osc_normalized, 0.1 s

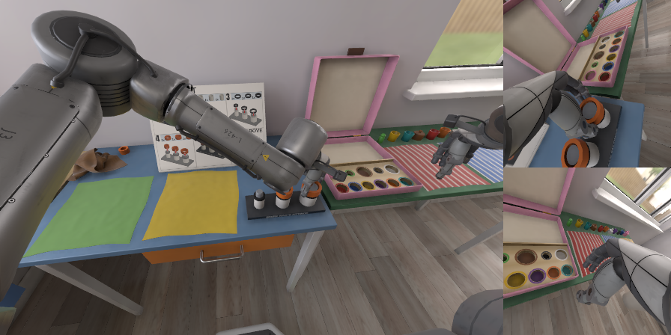R 442 -581 907, 0 0 -100, 71 -71 0, 50, tips 13 17 134, 25 84 135, 7 84 135, -11 44 71. L 479 -240 842, -1 0 -100, -69 72 0, 56, tips 13 -15 134, 26 -87 136, 6 -87 136, -11 -43 71. Base. Head -8 42. Camera 137 -14 1249, 73 -10 -67, -14 -99 0

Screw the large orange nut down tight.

[0.000, 0.000, 0.000, 0.000, 0.000, 0.000, 0.02, 0.000, 0.000, 0.000, 0.000, 0.000, 0.000, 0.000, 0.000, 0.000, 0.000, 0.000, 0.000, 0.000, 0.000, 0.000, 0.002, 0.005, 0.300, -0.08, 0.000, 0.000, 0.000, 0.000, 0.000, 0.000, 0.000, 0.000, 0.000, 0.000, 0.000, 0.000, 0.000, 0.000, 0.000, 0.000, 0.000]
